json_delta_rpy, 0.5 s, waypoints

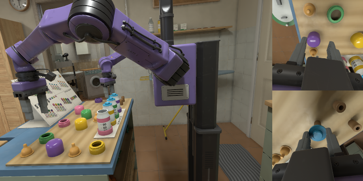R 424 -215 85, 0 0 -100, -57 -82 0, 39. L 561 280 161, 0 0 -100, -24 -97 0, 50. Base. Camera 137 784 344, 10 -97 -23, -99 -8 -8

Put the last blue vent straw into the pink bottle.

{"right": {"position": {"x": 0.1, "y": 0.0, "z": 0.4}, "grip": 0.00}, "left": {"position": {"x": -0.1, "y": 0.2, "z": 0.0}}, "base": {"forward": -0.1, "left": 0.0, "turn_left": 0.0}}
